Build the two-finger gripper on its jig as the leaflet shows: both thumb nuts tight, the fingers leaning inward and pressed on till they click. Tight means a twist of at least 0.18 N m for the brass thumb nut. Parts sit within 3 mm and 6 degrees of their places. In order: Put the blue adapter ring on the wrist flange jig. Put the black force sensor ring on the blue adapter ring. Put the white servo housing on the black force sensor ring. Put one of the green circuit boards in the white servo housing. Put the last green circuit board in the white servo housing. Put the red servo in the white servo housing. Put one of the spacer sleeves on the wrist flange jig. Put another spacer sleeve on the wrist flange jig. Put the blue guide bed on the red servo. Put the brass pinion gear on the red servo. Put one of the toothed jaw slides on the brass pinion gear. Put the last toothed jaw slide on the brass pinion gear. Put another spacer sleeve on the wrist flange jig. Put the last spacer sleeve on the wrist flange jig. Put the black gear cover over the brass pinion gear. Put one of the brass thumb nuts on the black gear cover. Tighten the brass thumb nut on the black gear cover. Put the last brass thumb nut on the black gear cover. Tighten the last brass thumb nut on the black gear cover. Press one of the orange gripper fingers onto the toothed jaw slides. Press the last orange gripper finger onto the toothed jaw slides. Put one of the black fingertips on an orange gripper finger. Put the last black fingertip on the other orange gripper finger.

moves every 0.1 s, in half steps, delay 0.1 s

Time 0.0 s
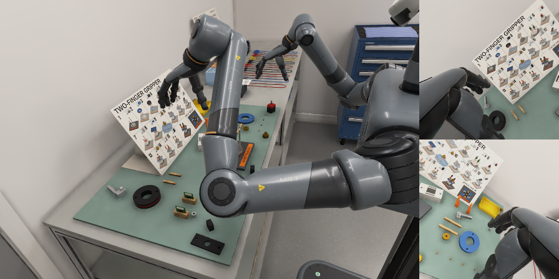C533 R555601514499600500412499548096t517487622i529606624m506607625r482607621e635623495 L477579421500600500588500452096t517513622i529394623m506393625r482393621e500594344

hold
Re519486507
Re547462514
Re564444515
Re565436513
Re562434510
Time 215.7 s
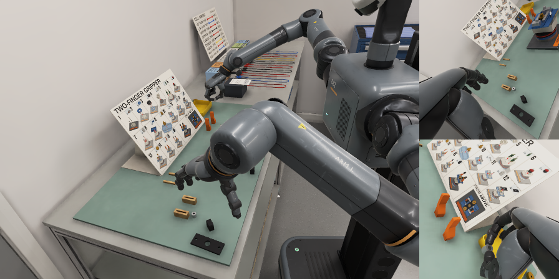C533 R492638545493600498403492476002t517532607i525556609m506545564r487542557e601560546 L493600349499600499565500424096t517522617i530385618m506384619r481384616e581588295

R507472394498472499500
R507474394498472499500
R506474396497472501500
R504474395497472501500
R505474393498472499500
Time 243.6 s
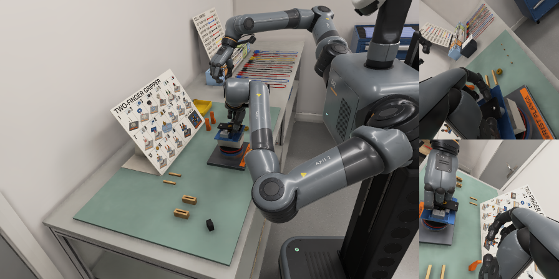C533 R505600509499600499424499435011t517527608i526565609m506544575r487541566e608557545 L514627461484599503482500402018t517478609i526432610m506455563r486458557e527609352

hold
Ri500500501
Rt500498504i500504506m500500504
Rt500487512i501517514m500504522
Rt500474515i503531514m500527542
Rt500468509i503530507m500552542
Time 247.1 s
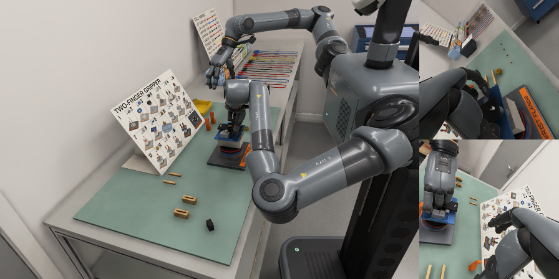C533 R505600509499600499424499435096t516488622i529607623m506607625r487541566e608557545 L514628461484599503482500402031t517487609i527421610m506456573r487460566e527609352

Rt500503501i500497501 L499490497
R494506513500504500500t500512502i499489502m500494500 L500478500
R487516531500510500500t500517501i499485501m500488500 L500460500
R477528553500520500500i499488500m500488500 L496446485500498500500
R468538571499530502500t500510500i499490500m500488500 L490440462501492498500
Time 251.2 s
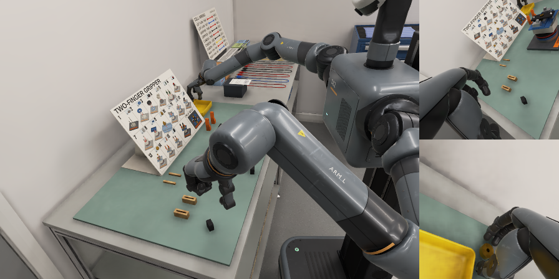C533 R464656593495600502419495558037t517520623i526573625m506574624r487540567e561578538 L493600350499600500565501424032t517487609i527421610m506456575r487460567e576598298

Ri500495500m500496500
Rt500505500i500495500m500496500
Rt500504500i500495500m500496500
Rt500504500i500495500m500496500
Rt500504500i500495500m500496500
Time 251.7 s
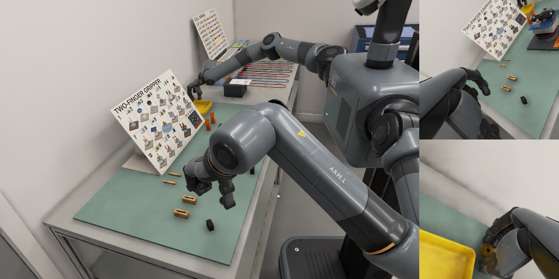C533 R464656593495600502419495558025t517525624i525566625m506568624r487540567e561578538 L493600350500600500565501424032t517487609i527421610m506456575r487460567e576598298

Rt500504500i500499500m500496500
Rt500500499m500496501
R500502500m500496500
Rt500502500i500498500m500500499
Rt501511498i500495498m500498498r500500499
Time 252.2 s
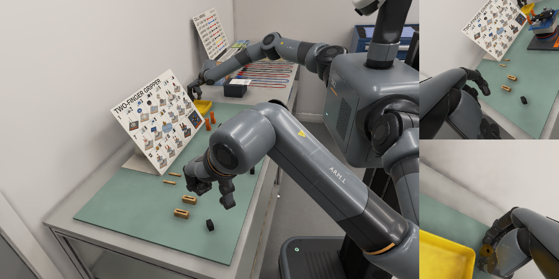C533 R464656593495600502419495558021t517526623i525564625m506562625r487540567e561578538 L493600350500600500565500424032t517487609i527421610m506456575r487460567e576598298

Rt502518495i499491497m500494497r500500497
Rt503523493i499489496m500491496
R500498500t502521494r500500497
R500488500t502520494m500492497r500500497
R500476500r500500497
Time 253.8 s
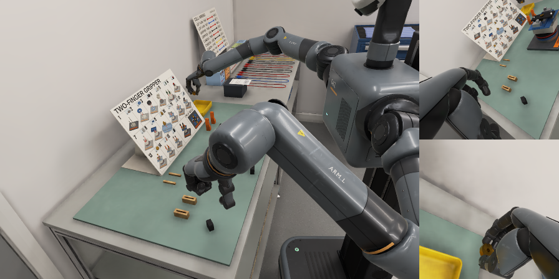C533 R464644593495600502419495558017t516530623i525563624m506562624r487542557e564573540 L493600350500600500565500424032t517487609i527421610m506456575r487460567e576598298

R501466498e500466500 L501468498e500468500
R503460499e500462500 L502460501e498462499
R500452500e502460501 L502452501e496458500
R500450500e502456501 L500450500e497454501
R502454501e500456500 L500454500e500452500
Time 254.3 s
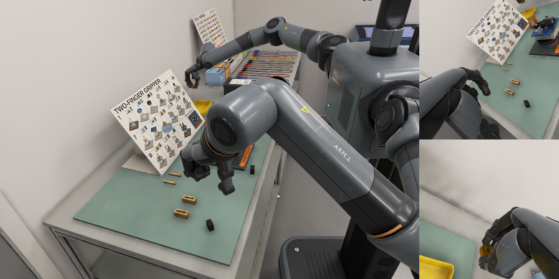C533 R464633593495600502419495558017t516530623i525563624m506562624r487542557e564564539 L493589350499600500565501424032t517487609i527421610m506456575r487460567e576590298

R500456500e500458500 L501458498e500458500
R500458500e500460500 L501460498e500460500
R500462500t504520494i499488497r500501499e500462500 L500462500e500462500
R500460500e500460500 L500460500e500460500
R500458500e500458500 L500458500e500458500
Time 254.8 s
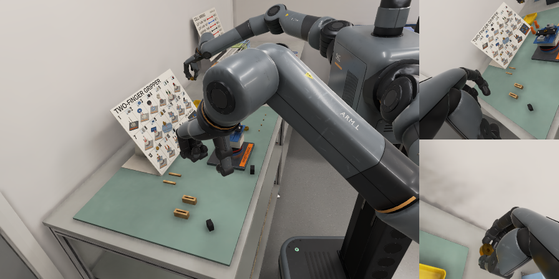C533 R464622593495600502419495558016t517530623i525564625m506562624r486543556e564552539 L493577350500600500565500424032t517487609i527421610m506456575r487460567e576578298

R500456500e500456500 L502458501e500458500
R501456498e500456500 L502456501e500456500
R501460498e500458500 L501460498e500460500
R500460500e500460500 L501462498e500460500
R500460500e500460500 L500462500e500460500
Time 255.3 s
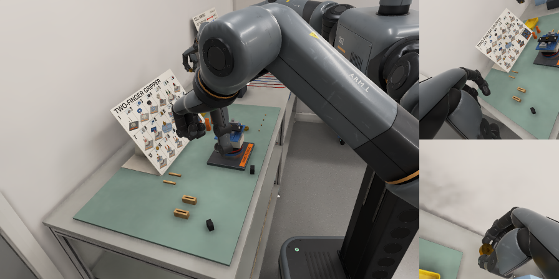C533 R464609593495600502419495558016t517530623i525564625m506562624r486543556e564538539 L493565350500600500565500424032t517487609i527421610m506456575r487460567e576564298

R500458500e500460500 L500458500e497458501
R500460500e500460500 L500458500e498460499
R502464501e500462500 L500464500e500462500
R500460500e500462500 L500462500e500462500
R500460500t502519494i499487495e500462500 L500462500e500462500
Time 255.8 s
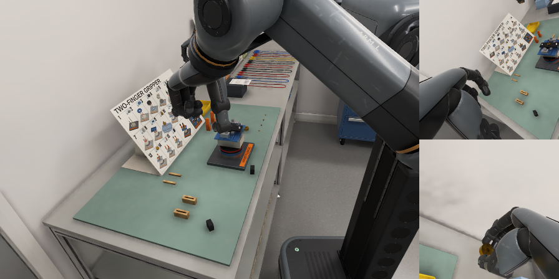C533 R464598593495600502419495558016t517530623i525564625m506562624r486543556e564527539 L493554350500600500565500424032t517487609i527421610m506456575r487460567e576553298

R500464500e500464500 L501464498e500464500
R501470498e498464499 L501470498e502466501
R501480498e496472498 L502480501e504474500
R500490500 L502490501
L500496500
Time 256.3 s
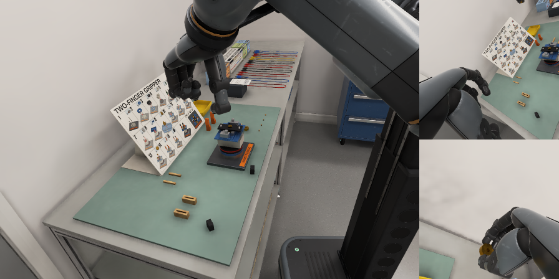C533 R464592593495600502419495558016t517530623i525563625m506562624r486543556e564520539 L493547350500600500565500424032t517487609i527421610m506456575r487460567e576546298

hold
R500498500
hold
hold
Re506508505
Re512516508
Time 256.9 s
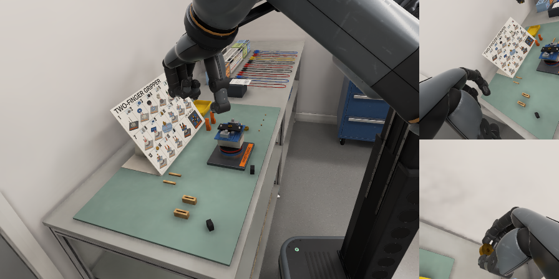C533 R464592593495600502419495558016t517530623i525563625m506562624r486543556e564520539 L493547350500600500565500424032t517487609i527421610m506456575r487460567e576546298

Re514522509
Re514528509
Re512528508 L500500500
Re512530508
R501500498499500502500e509530504 Le500502500
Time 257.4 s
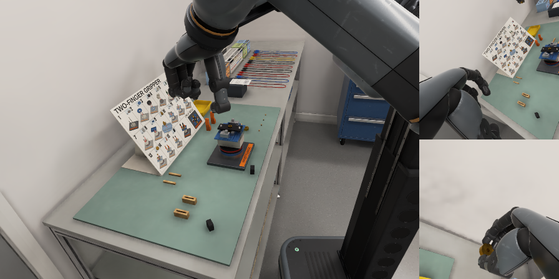C533 R464592593495600502419495558016t517530623i525563625m506562624r486543556e567526542 L493547350500600500565500424032t517487609i527421610m506456575r487460567e576546298

R500500500e507532503
Re506530501
Re506534501
Re503536499
Re502536496
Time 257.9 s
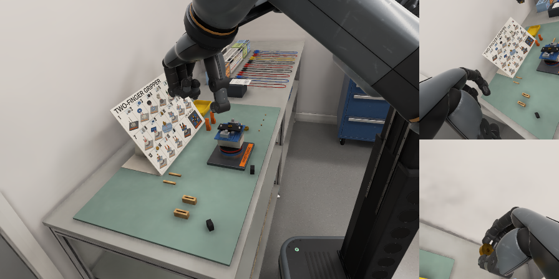C533 R464592593495600502419495558016t517530623i525563625m506562624r486543556e569537542 L493547350500600500565500424032t517487609i527421610m506456575r487460567e576546298

Rt501519494m500493498e500532496
Re499538493
Re496540489
R500498500500502500500e493538488
Re490538484
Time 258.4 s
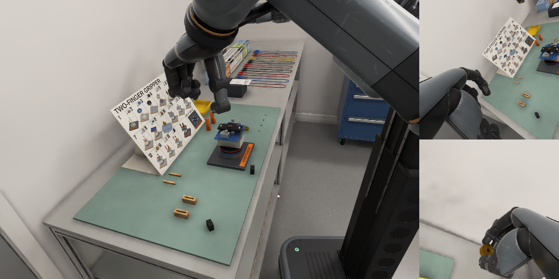C533 R464592593495600502419494558016t516530623i525563625m506562625r486543556e569545541 L493547350500600500565500424032t517487609i527421610m506456575r487460567e576546298

Re486536482
R502500501e485534480
R502500501e488526483
hold
hold
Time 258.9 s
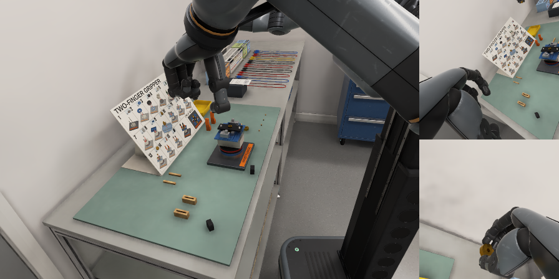C533 R464592593495600502419495559016t515530623i525563625m506562625r486543556e566554536 L493547350500600500565500424032t517487609i527421610m506456575r487460567e576546298

Rt504519494m500491496
hold
R501498498
R503502484500496500500
R510506465500490500500
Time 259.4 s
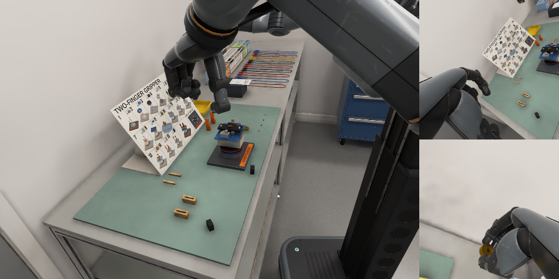C533 R464592593495600502419494558016t517530623i525563625m506562624r486543556e567555536 L493547350500600500565500424032t517487609i527421610m506456575r487460567e576546298

R515508452500480500500
R516508443500468500500
R516508439498458499500
R517510437498454499500
R516512434498454499500
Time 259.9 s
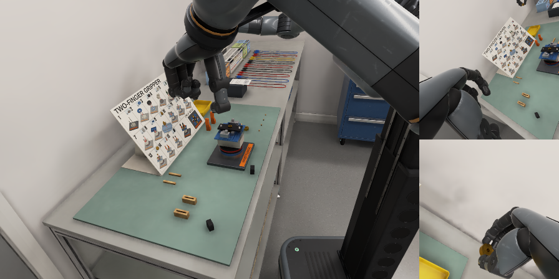C533 R468594580495600501408494538016t517530623i525563625m506562624r486543556e577559539 L493547350500600500565500424032t517487609i527421610m506456575r487460567e576546298

R516512434498454499500
R518510435498456499500
R518510435500456500500
R516510434500454500500
R516510434498454499500
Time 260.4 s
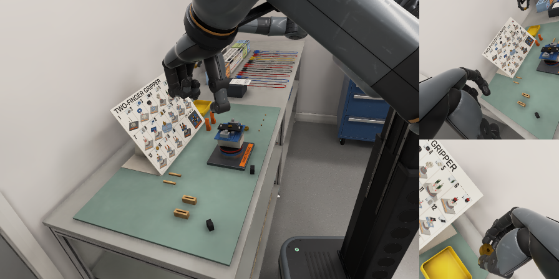C533 R473597560495600500400495493016t517530623i525563625m506562624r486543556e586561541 L493547350500600500565500424032t517487609i527421610m506456575r487460567e576546298

R517512433498454499500
R517512433498454499500
R516510434498454499500
R516510434498454499500
R516510434498454499500
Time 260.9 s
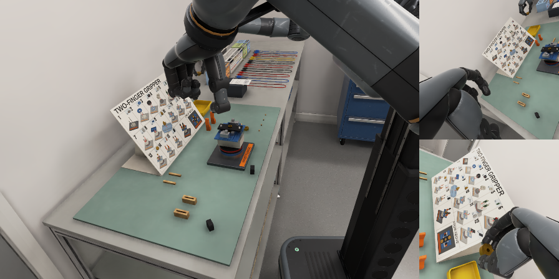C533 R478600544495600498411495455016t517530623i525563625m506562624r486543556e587563541 L493547350500600500565500424032t517487609i527421610m506456575r487460567e576546298

R516512434498456499500
R514512434498456499500
R516510434498454499500
R516510434499454497500
R516510434501456498500
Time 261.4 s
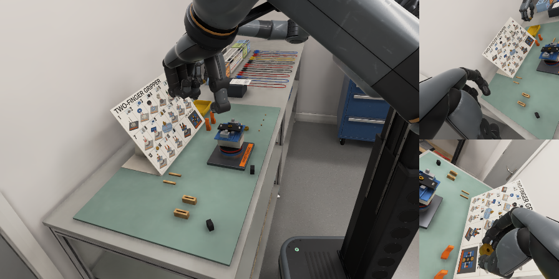C533 R483603526497600496438495422016t517530623i525563625m506562624r486543556e584565539 L493547350500600500565500424032t517487609i527421610m506456575r487460567e576546298

R516510434500456500500
R517512433498456499500
R517510433498456499500
R516510434501456498500
R516510434501454498500
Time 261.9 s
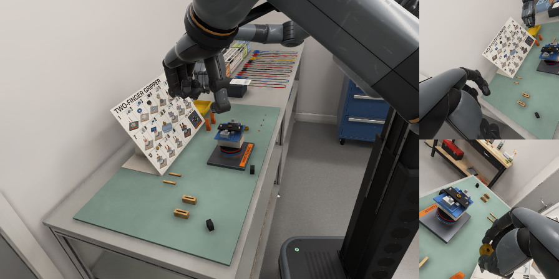C533 R487607507499600496476496403016t517530623i525563625m506562624r486543556e578567536 L493547350500600500565500424032t517487609i527421610m506456575r487460567e576546298

R516510434498454499500
R516512434498456499500
R516512434501456498500
R516510434501456498500
R516512434500456500500
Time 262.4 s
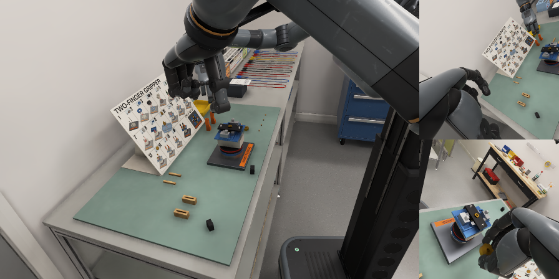C533 R492610489502600497519496402016t517530623i525563625m506562624r486543556e570569530 L493547350500600500565500424032t517487609i527421610m506456575r487460567e576546298

R518514435500456500500
R517514437500456500500
R515516436498460499500
R515518441501468498500e470500474
R512526457501480498500e478490490
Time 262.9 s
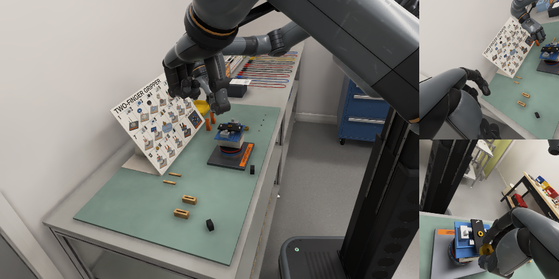C533 R497614472503600498557496418016t517530623i525563625m506562624r486543556e561571521 L493547350500600500565500424032t517487609i527421610m506456575r487460567e576546298

R506530478500492500500e490494497
R503524493e499500497
hold
hold
hold
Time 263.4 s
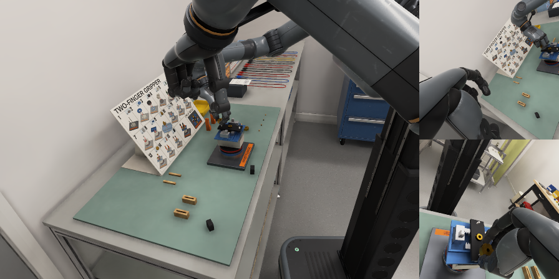C533 R499620466504600499564497424016t517530623i525563625m506562624r486543556e558570520 L493547350500600500565500424032t517487609i527421610m506456575r487460567e576546298

R500504500497500501500
R498510499496500503500
R499510502
R499508502
R500506500t501519494m500492497
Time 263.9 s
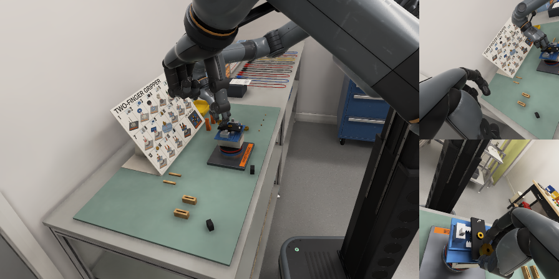C533 R499622466503600497564496423016t517530623i525563625m506562624r486543556e559571519 L493547350500600500565500424032t517487609i527421610m506456575r487460567e576546298

hold
hold
hold
R500500500499524502500t502517495m500493497
R500500500499550502500t502516495i499488496m500494497
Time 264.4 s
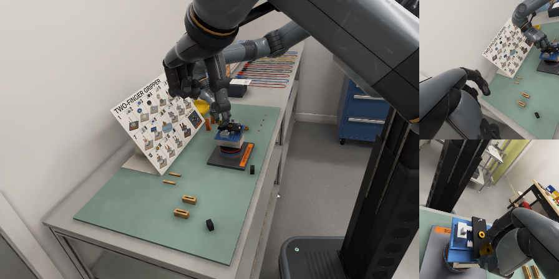C533 R499622466502600497559496419016t516530623i525563624m506562624r486543556e561571521 L493547350500600500565500424032t517487609i527421610m506456575r487460567e576546298

R503500499499578502500i499489497
R502500501500598500500t502515496m500494498
R500500500500608500500i499490497m500495498
R500502500500608500500
R500502500499610502500
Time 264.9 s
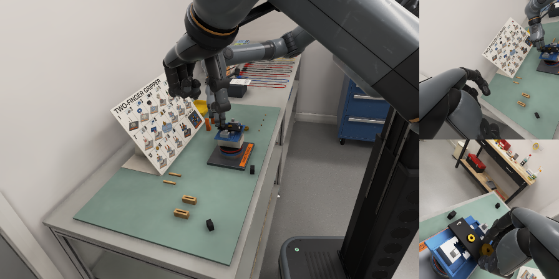C533 R499622466500600497484497401017t516529623i525563625m506562624r486543556e577575529 L493547350500600500565501424032t517487609i527421610m506456575r487460567e576546298

R500502500499610502500t502515496e588544487
R501502498499608502500
R501502498501610503500e565576425
R500502500502610501500
R500502500502610501500
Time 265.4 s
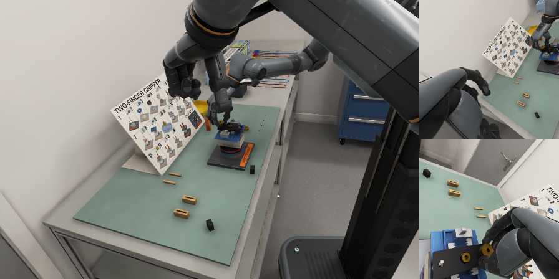C533 R499623465497600498404496472017t516529623i525563625m506562624r486543556e601593516 L493547350500600500565500424032t517487609i527421610m506456575r487460567e576546298

R500502500502610501500
R500502500502610501500
R498502499503610499500e461526392
R499502497503604499500t502511497i499493498m500496499e441510420
R501500498503586499500t501504499i500498499m500499499
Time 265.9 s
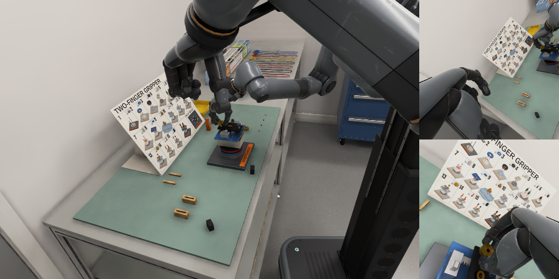C533 R499623465497600501420497560017t516529623i525563625m506562624r486543556e599602492 L493547349499600500565500424032t517487609i527421610m506456575r487460567e576546298

R500500500503564499500t500499500i500501500m500501500e459500447
R501500498501536498500t500499500i500501500m500501500
Rt500499500i500502500m500502500
R502500501t500498500i500502500m500502500
Rt500497500i500503500m500503500
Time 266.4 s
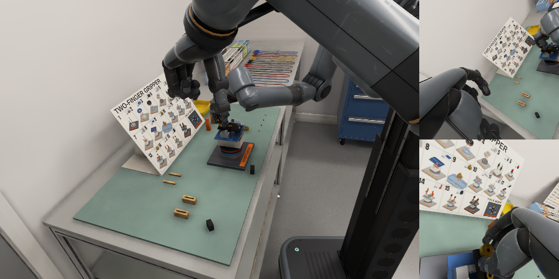C533 R499623465498600503450496586022t515526623i525566625m506565624r486543556e590602481 L493547350500600500565500424032t517487609i527421610m506456575r487460567e576546298

R500500500500496500500m500502500
R500498500500476500500t501499500i500502500m500502500r500498504
R500496500500452500500r500497506
R501496503500424500500m500501500r500498507
R503498504500404500500t501500500r500500506e544484601
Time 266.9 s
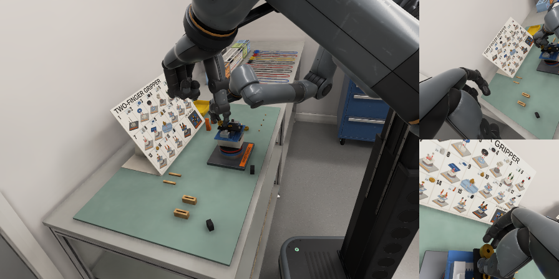C533 R498622465497600502429496570027t516525623i525568625m506568624r487540561e593603486 L493547349500600500565501424032t517487609i527421610m506456575r487460567e576546298

R503500504500394500500r500500504
R502500501498392499500
R500498500497392501500r500500501
R499498502497392501500r500500501
R499498502498392499500
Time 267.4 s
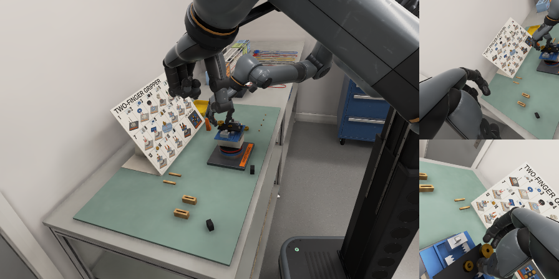C533 R499622465497600500402497478027t517525623i525568625m506568624r487540566e601594514 L493547350499600500565501424032t517487609i527421610m506456575r487460567e576546298

R499498502498392499500
R498500504498392499500
R498498504498392499500e422436533
R496496503496392498500
R496496498496392498500
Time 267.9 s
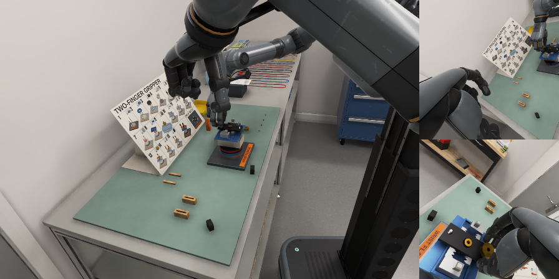C533 R499622466498600498468498405027t517525623i525568625m506568624r487540567e586573534 L493547350499600500565500424032t517487609i527421610m506456575r487460567e576546298

R496496498498392499500
R498496499499394497500
R498500499499412497500
R498502499499436497500t500503500i500497500m500498500
R500502500501466498500t500505500i500495500m500495500
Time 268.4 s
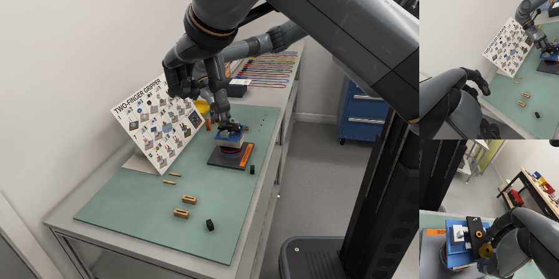C533 R499622466501600496554496416027t517525623i525568625m506568624r487540567e562568525 L493547350500600500565500424032t517487609i527421610m506456575r487460567e576546298

Ri500495500
Rt500504500i499494500m500495500
Rt500499500i500500499m500495500
Ri500500499m500495500
R500500500t501506499i500495499m500499499
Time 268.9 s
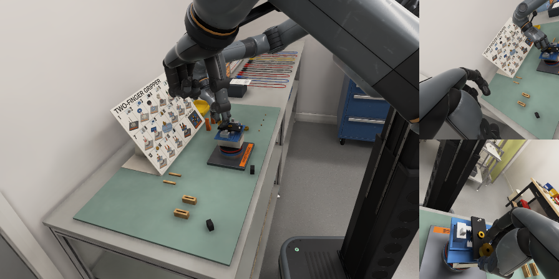C533 R499622466502600497562496422020t516527624i525565625m506562625r487540567e558568522 L493547350499600500565500424032t517487609i527421610m506456575r487460567e576546298

Rt501512497i499492499m500497498r500500497
R499500502500504500500t501513497
R501500503500524500500i499493498m500496498r500500497
R502500501500548500500i499492498r500500497
R502500501500574500500t502511497r500500497
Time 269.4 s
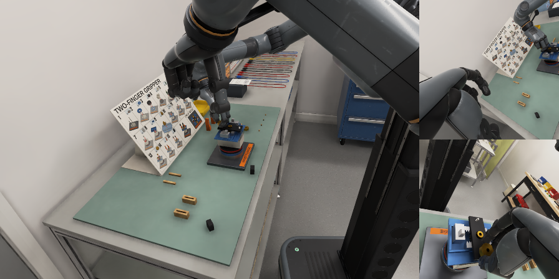C533 R499622466502600497551497414017t516529623i525563625m506562624r487540563e560568523 L493547350500600500565500424032t517487609i527421610m506456575r487460567e576546298

R502500501499596502500r500500497
R502502501499606502500t503513497m500495498r500500497
R502502501500608500500t503515496i499491497m500494498
R502502501502608501500t503516496i499490497r500501498e588524516
R503502499501608503500r500501498
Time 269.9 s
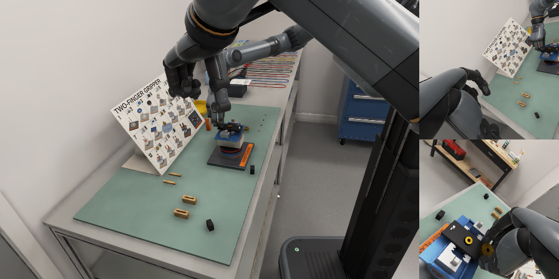C533 R499623466499600498453497412016t516530623i525563625m506562624r487541559e586573534 L493547350500600500565501424032t517487609i527421610m506456575r487460567e576546298

R503500499499606502500e576566463
R501502498499604502500r500501499
R501502498501604503500
R501502498502608501500
R499502497502608501500
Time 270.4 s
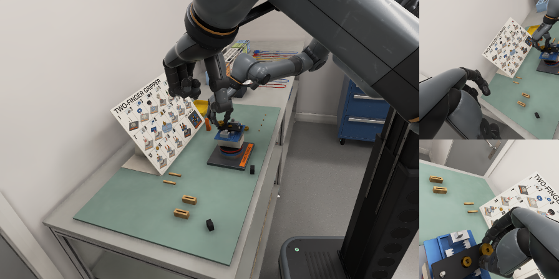C533 R499623466497600499400496492016t516530624i525564625m506561624r487542557e600593516 L493547350500600500565500424032t517487609i527421610m506456575r487460567e576546298

R499502497503608499500
R499502497503610499500
R499500497503606499500t503513497i499492498m500495498e451524390
R499500497503588499500t501505499i500497499m500498499
R499500497503566499500t500499500i500501500m500501500
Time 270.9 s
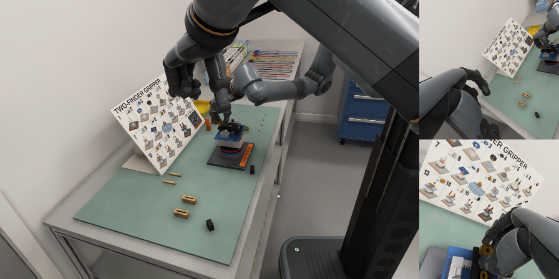C533 R499623465497600502431497572017t516529624i525563625m506561624r487542557e594602492 L493547350499600500565500424032t517487609i527421610m506456575r487460567e576546298

R501500498503538499500i500502500m500501500
Rt501499500i500502500m500502500
Rt501498500i500502500m500502500
Rt501496500i500505500m500505500r500500501
Ri500504500r500499505
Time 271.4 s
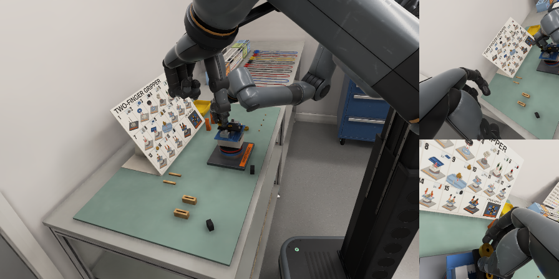C533 R499623465498600503450496586023t516526624i525566625m506564625r487542557e590602482 L493547350499600500565500424032t517487609i527421610m506456575r487460567e576546298

Rt501499500i500502500r500498506
R501500498500498500500r500498506
R500498500500480500500t500501500r500499505
R500496500498454499500t500501500
R501496503498426499500e535494579
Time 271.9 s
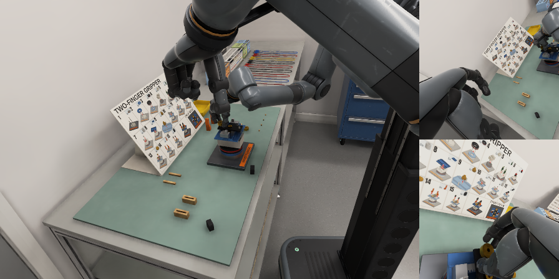C533 R499623465498600503440496580028t517524624i526569625m506568625r487540565e590602484 L493547349500600500565501424032t517487609i527421610m506456575r487460567e576546298

R501498503500406500500
R501500503500396500500r500500501
R501500503497394501500e533456611
R502498501497394501500
R500498500498392499500
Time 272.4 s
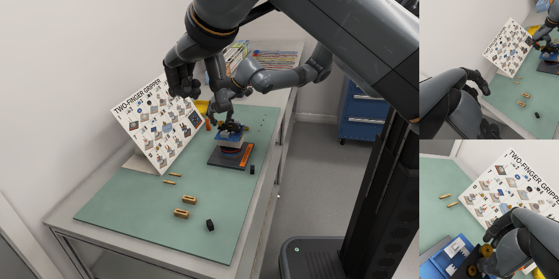C533 R499623465497600501400497501027t517525624i526569625m506568625r487540567e599596509 L493547350499600500565501424032t517487609i527421610m506456575r487460567e576546298

R499498502498392499500
R498498504497394501500
R498498504498394499500e436414564
R496498503498394499500
R496496503496394498500e416458504
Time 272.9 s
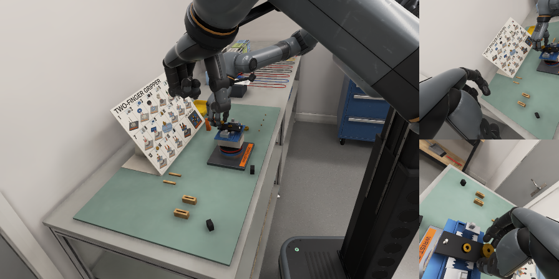C533 R499623466498600499446498416027t517525624i526569625m506568625r487540567e590575534 L493547350499600500565501424032t517487609i527421610m506456575r487460567e576546298

R497496501498394499500
R496496498498392499500
R498496499499394497500
R498500499499412497500
R498502499499434497500t500503500i500496500m500497500
